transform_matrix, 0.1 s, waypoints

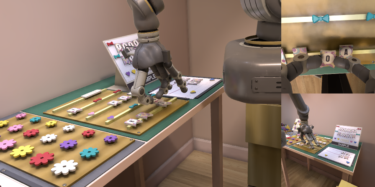R 368 -101 38, 0 -4 -100, -42 -91 3, 21, tips 0 -24 158, 30 114 166, 0 20 160, -30 112 167. Camera 151 700 321, 29 -91 -30, -96 -28 -9
matrix: 0.907 -0.422 -0.005 0.368 -0.422 -0.906 -0.036 -0.101 0.011 0.034 -0.999 0.038; gripper: 0.021; thumb: 0.000 -0.024 0.158; index: 0.030 0.114 0.166; middle: 0.000 0.020 0.160; ring: -0.030 0.112 0.167

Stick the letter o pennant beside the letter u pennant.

matrix: 0.908 -0.418 -0.005 0.350 -0.418 -0.908 -0.035 -0.180 0.010 0.033 -0.999 0.062; gripper: 0.018; thumb: 0.000 -0.022 0.158; index: 0.030 0.122 0.159; ring: -0.030 0.120 0.161
